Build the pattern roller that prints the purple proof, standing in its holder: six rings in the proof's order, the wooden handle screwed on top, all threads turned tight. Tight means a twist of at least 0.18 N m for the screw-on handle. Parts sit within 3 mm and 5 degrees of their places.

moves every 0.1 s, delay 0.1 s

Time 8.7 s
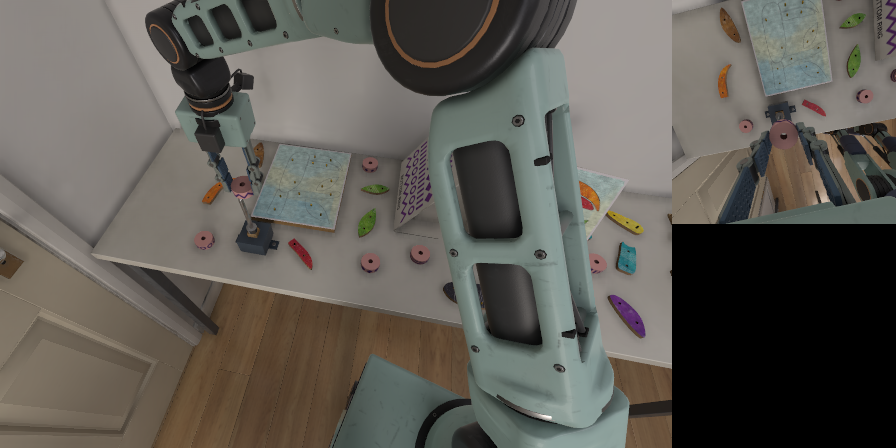C557 R455624355500600500599500486044e519525303

R496510500
R500511500
R501512500
R500513500
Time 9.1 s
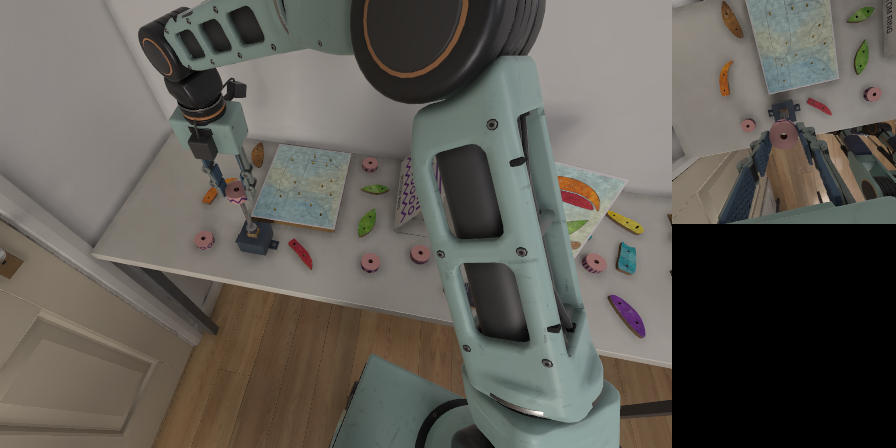C557 R452628354500600500599500486044e517527304

R499516500e500507507
R500522500
R501530500
R500535500
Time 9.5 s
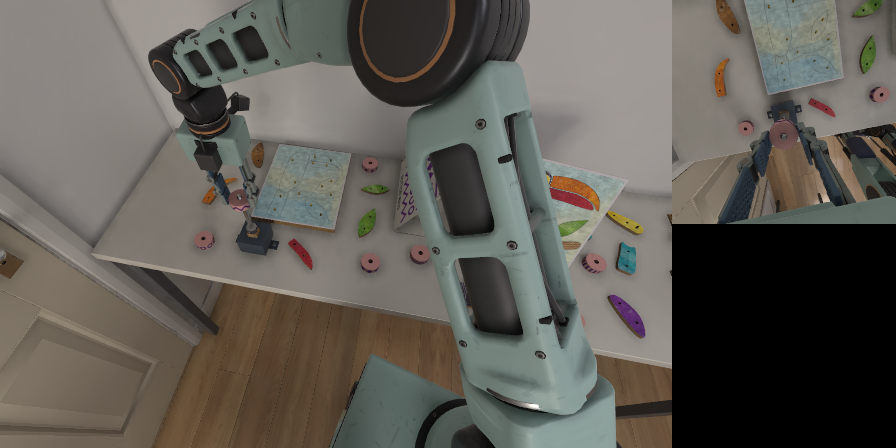C557 R452634354500600500599500486044e517530307

R499535500
R500533500
R500529500
R500522499
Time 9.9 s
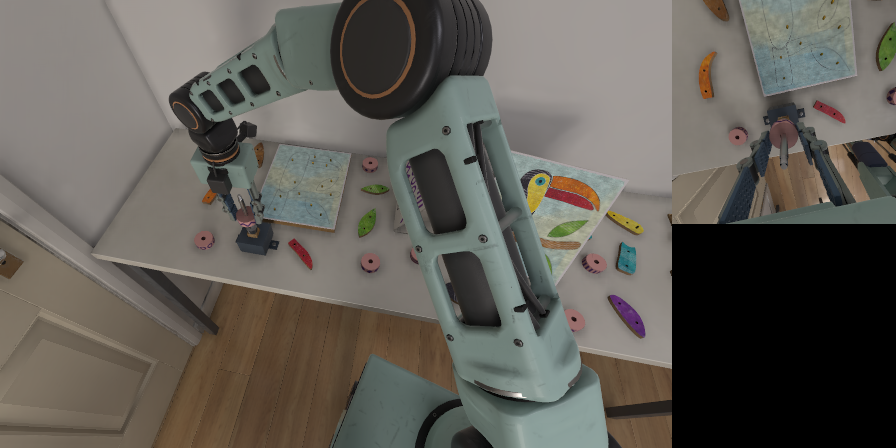C557 R452649354500600500599500486044e514536311

R500512500
R500505500
hold
hold
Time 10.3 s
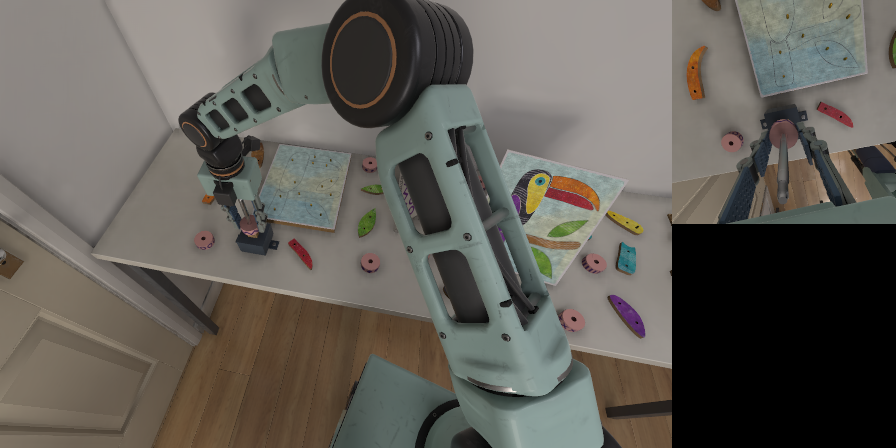C557 R452658354500600500599500486044e512539312

R500500500500500500514
hold
hold
hold
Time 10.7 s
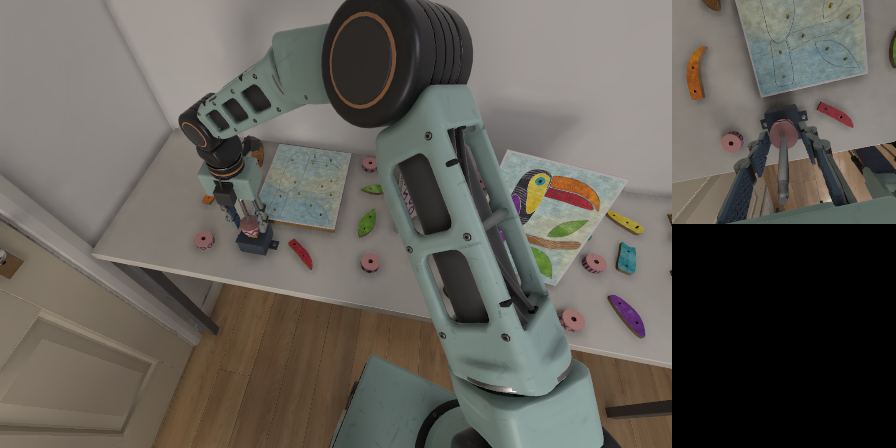C557 R452658354500600500599500486056e512539312

hold
hold
R500492500500500500511
R499484497
R495476487
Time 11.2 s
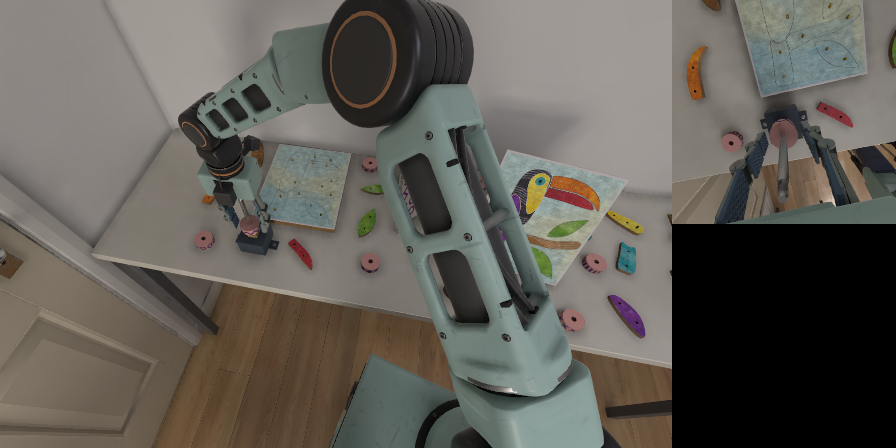C557 R452656354500600500599500486060e513538312

R490475475
R481482463
R474494457e487492486
R468507463
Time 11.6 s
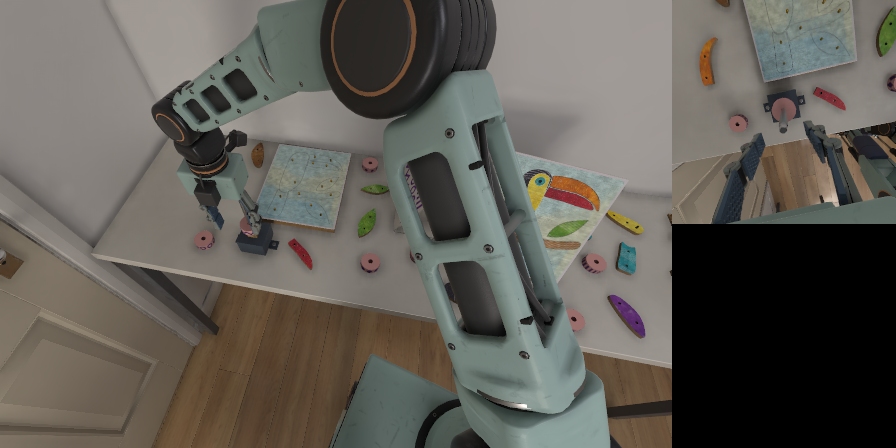C557 R447647344500600501599500486069e511531306

R464516476
R462523496499500500500
R463527516
R470528532
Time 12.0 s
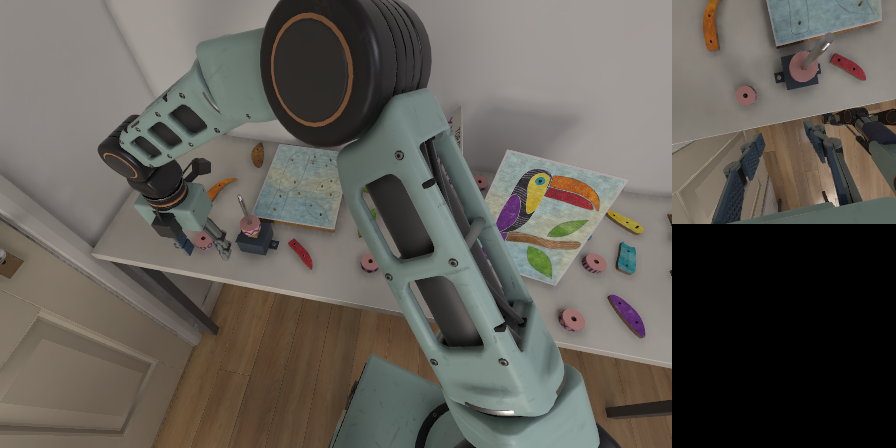C557 R434651333500600500599500486069e501537304

R477526539
R484524538
R488522533
R493518523
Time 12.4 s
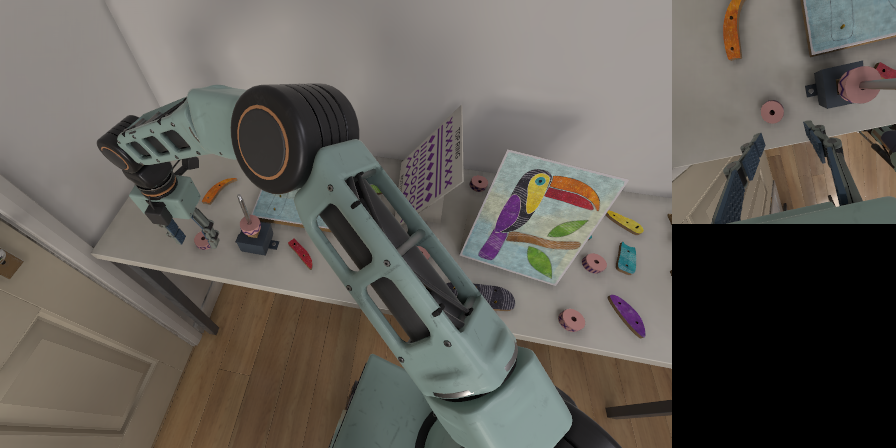C557 R421664348501600499599499486069e490557310

R497513513
R499507506
R500502503
hold
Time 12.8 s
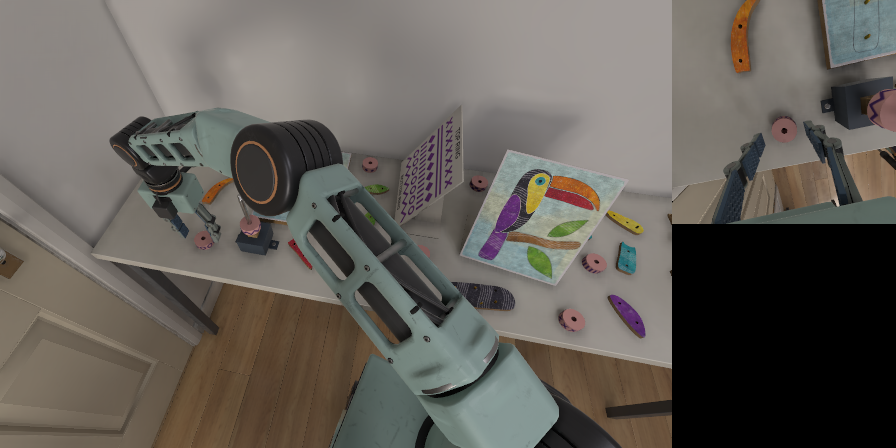C557 R419670355501600499599499486069e487567311

hold
R500505499500500500488
R500511499
R500513499
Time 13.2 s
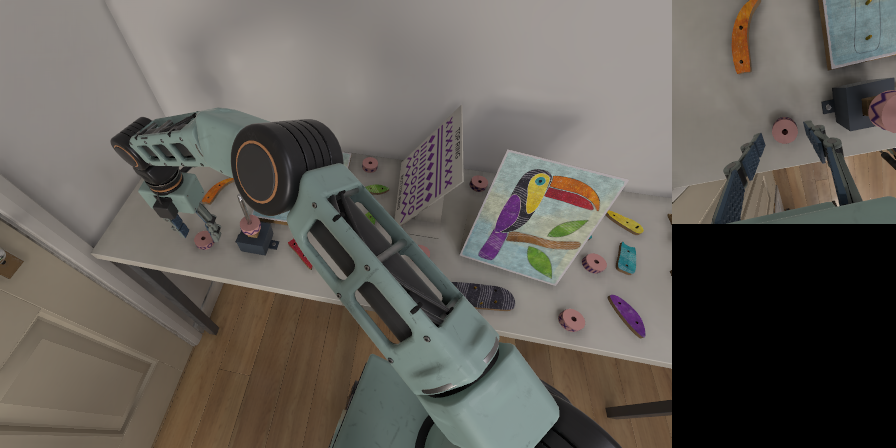C557 R419671355500600500599500486067e487567312

R500512500
R500507500
R500503500
hold
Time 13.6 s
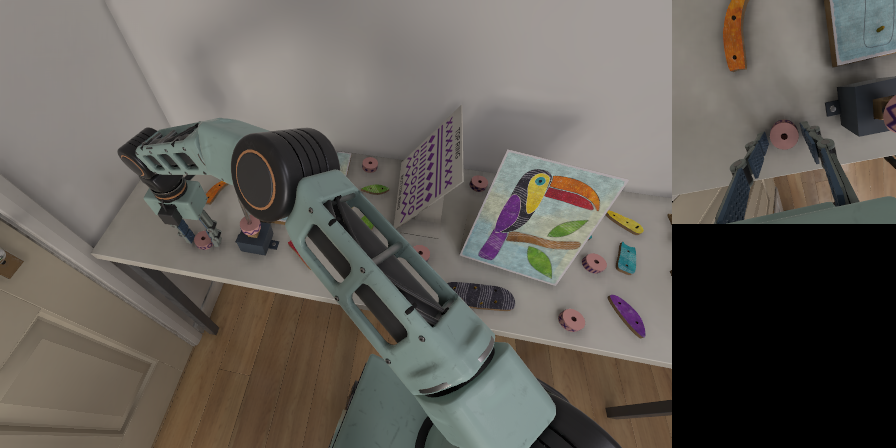C557 R419675355500600500599500486057e487570312

R500500499500500500482
hold
hold
hold
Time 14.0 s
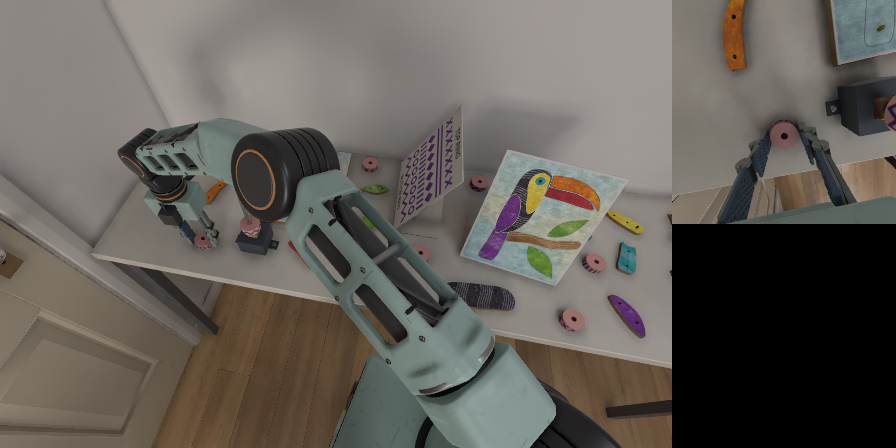C557 R419676355500600500599500486044e487570312

hold
hold
R500495500500500500495
R500488501
R501476501
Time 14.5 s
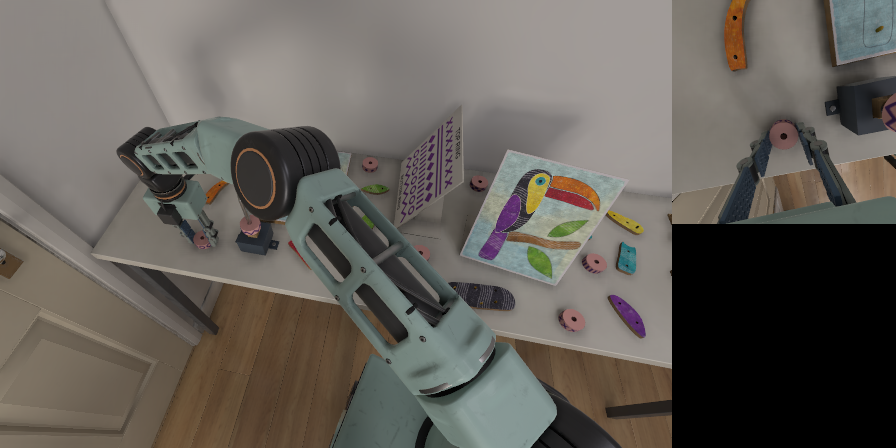C557 R419674355500600500599500486044e487569312

R501462500
R503452499
R505447499e513471497
R509446500
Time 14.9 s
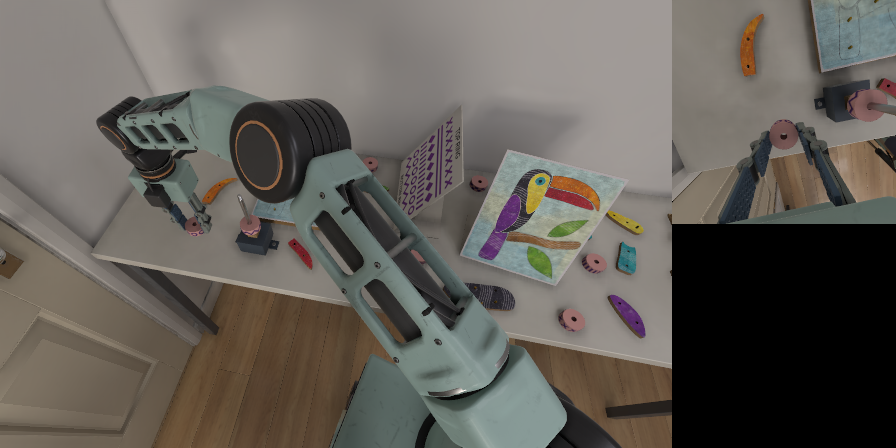C557 R420660355500600500599500486044e490559310

R514448500
R520450499
R527454499
R535460500
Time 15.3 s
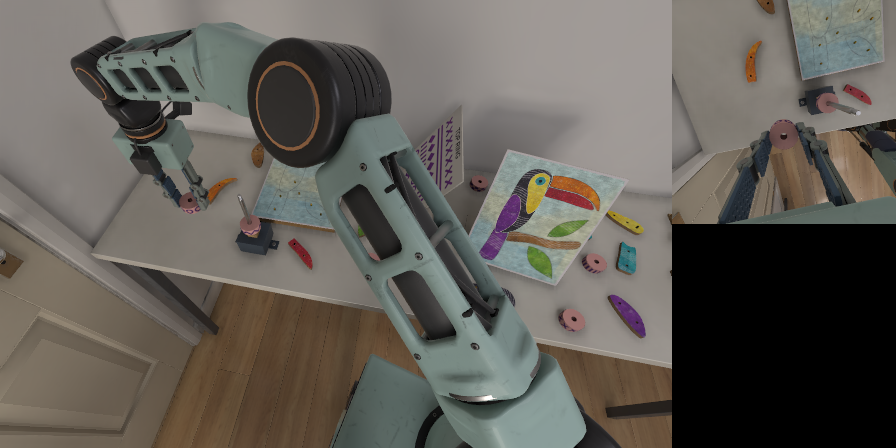C557 R427634354500600500599500486044e498545308

R542468500
R544479500
R541492500
R531504500
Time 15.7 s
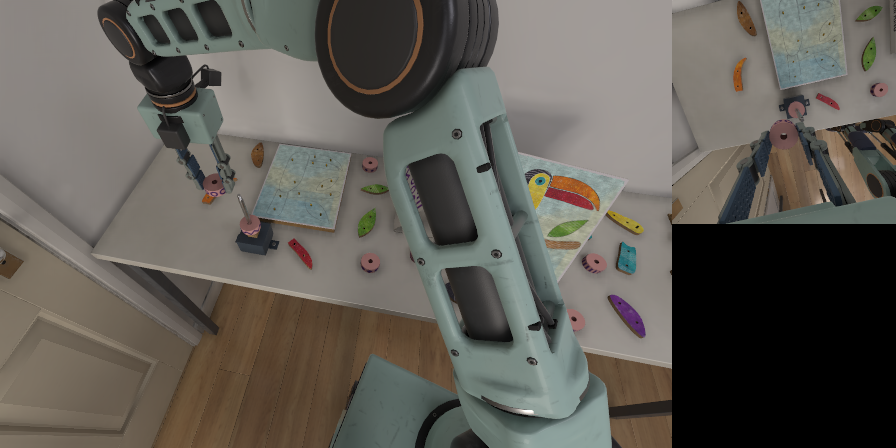C557 R443622355500600500599501486044e512529304

R516511500
R506511500
R502506500
hold
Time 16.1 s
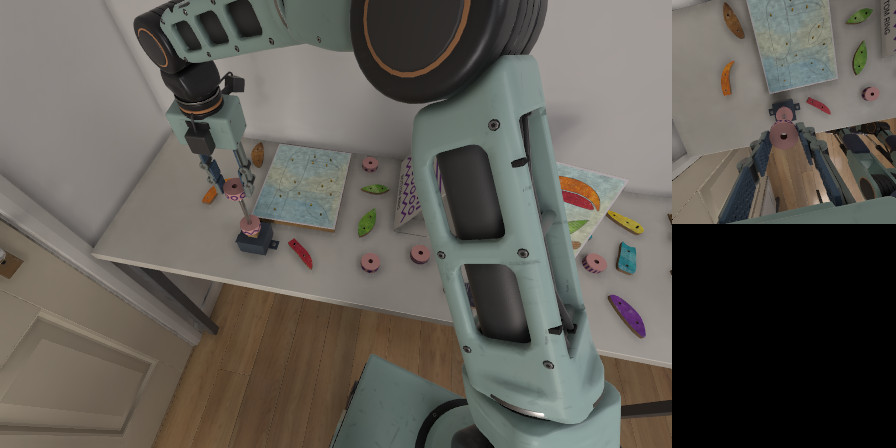C557 R452625354500600500599500486044e517526304

hold
hold
R500504500
R500509500e502503504
R500512500e502504505
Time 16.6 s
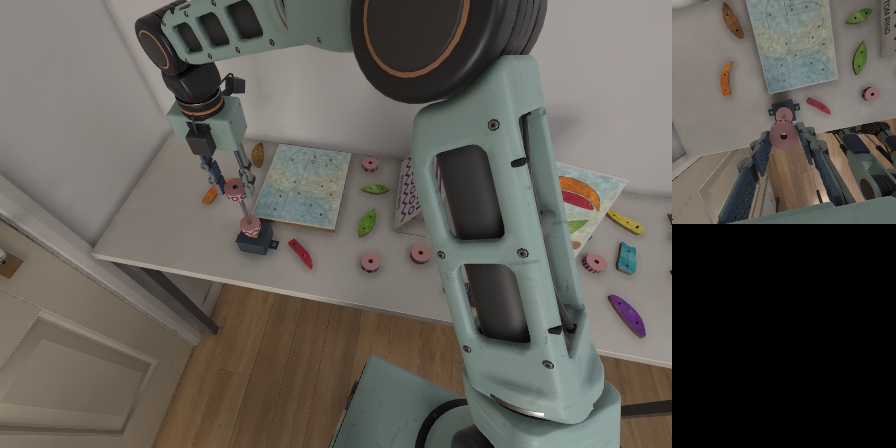C557 R452626354500600500599500486044e517526304

R501512500
R500515499
R499520500
R500528500
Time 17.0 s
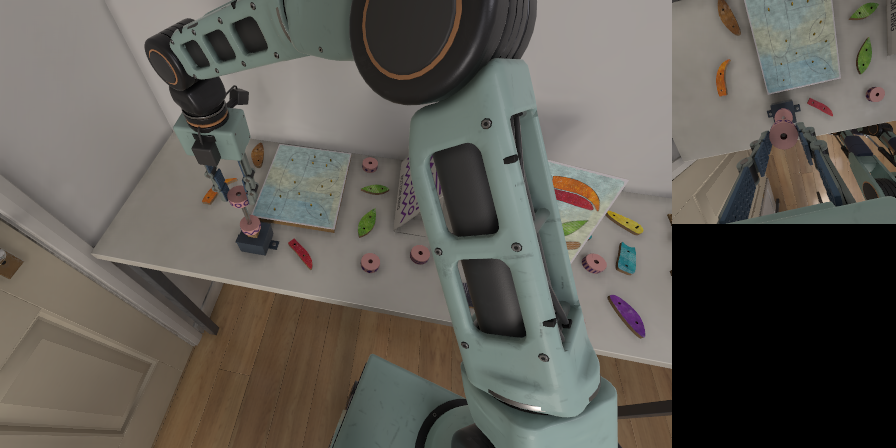C557 R452632354500600500599500486044e517529306

R500534500
R500534500
R500532500
R500523500
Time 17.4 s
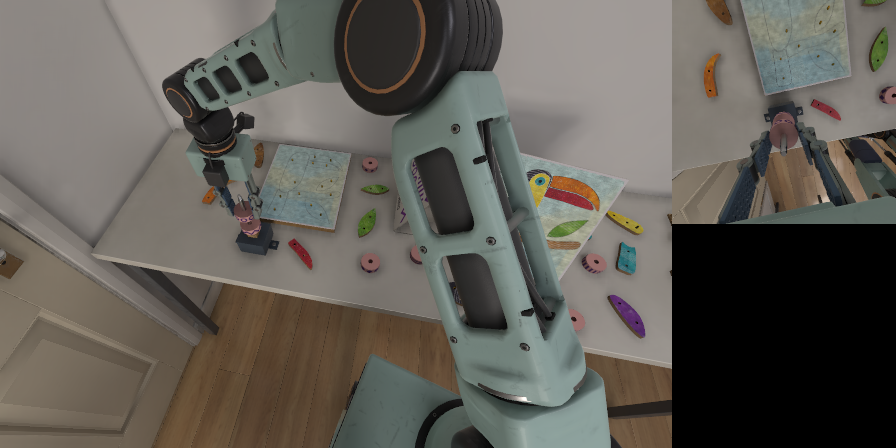C557 R452646354500600500599500486044e514534310

R500513500
R500506500
hold
hold
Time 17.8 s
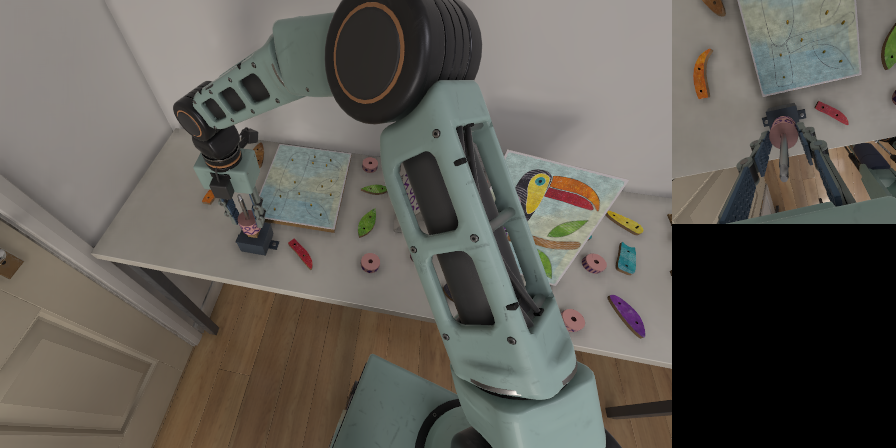C557 R452653354500600500599500486044e513537311

R500500500500500500515
hold
hold
hold
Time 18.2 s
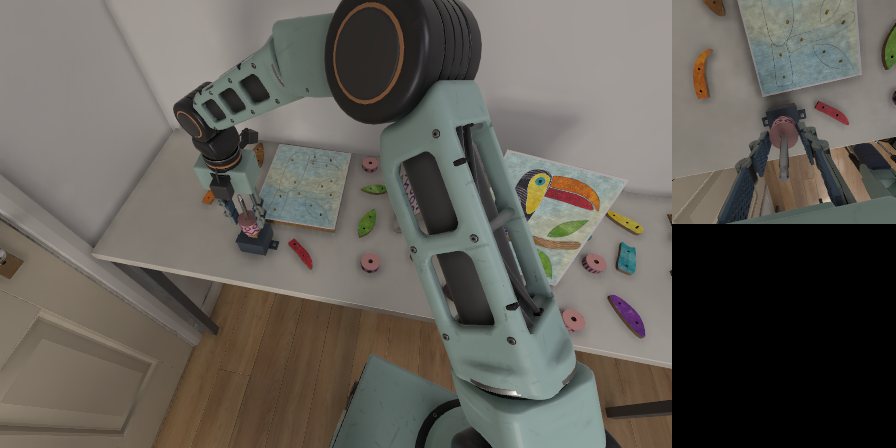C557 R452653354500600500599500486052e513537311

hold
hold
R500492500500500500511
R500483500
